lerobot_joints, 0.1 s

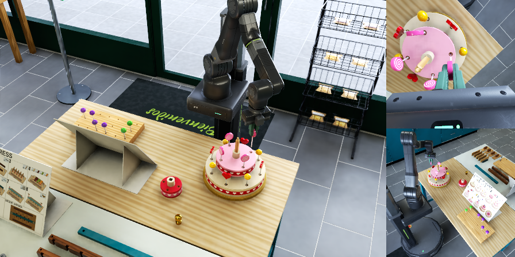R joints -49 33 86 0 63 3, 418 318 250, -3 -3 -100, -72 70 0, 8. Torso joints 531. Base. Camera 1646 633 1346, -68 -33 -65, -43 90 -1
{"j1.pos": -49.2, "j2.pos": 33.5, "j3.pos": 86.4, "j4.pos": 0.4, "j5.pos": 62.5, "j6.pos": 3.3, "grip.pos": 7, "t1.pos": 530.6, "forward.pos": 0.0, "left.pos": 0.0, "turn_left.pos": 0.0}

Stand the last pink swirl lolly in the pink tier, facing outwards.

{"j1.pos": -49.2, "j2.pos": 34.4, "j3.pos": 87.6, "j4.pos": 0.4, "j5.pos": 60.0, "j6.pos": 3.3, "grip.pos": 0, "t1.pos": 530.6, "forward.pos": 0.0, "left.pos": -0.1, "turn_left.pos": 0.0}
